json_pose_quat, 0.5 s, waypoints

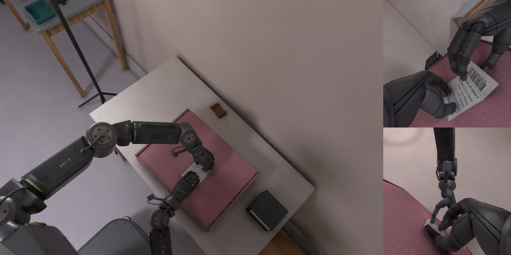R 535 2 120, 74 9 -66, 66 7 75, 34, tips 13 13 104, 18 60 106, 3 60 105, -11 60 102, -23 62 92. L 607 6 100, 0 -2 -100, -13 99 -2, 20, tips 13 -24 103, 17 -57 105, 3 -58 105, -10 -60 102, -23 -62 92. Base. Camera 339 -122 1140, 32 24 -92, 71 -70 6
{"right": {"position": [0.535, 0.002, 0.120], "rotation": [0.270, 0.607, 0.681, 0.309], "gripper": 0.034, "thumb": [0.013, 0.013, 0.104], "index": [0.018, 0.060, 0.106], "middle": [0.003, 0.060, 0.105], "ring": [-0.011, 0.060, 0.102], "little": [-0.023, 0.062, 0.092]}, "left": {"position": [0.607, 0.006, 0.100], "rotation": [0.001, 0.064, -0.998, 0.009], "gripper": 0.020, "thumb": [0.013, -0.024, 0.103], "index": [0.017, -0.057, 0.105], "middle": [0.003, -0.058, 0.105], "ring": [-0.010, -0.060, 0.102], "little": [-0.023, -0.062, 0.092]}, "base": [0.000, 0.000, 0.000]}

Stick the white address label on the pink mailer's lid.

{"right": {"rotation": [0.270, 0.607, 0.681, 0.308], "gripper": 0.033, "thumb": [0.013, 0.016, 0.105]}, "left": {"position": [0.607, 0.007, 0.094], "rotation": [0.002, 0.063, -0.998, 0.006], "gripper": 0.042, "thumb": [0.011, -0.010, 0.105], "index": [0.018, -0.066, 0.105], "middle": [0.003, -0.063, 0.107], "little": [-0.023, -0.063, 0.092]}, "base": [0.000, 0.000, -0.001]}
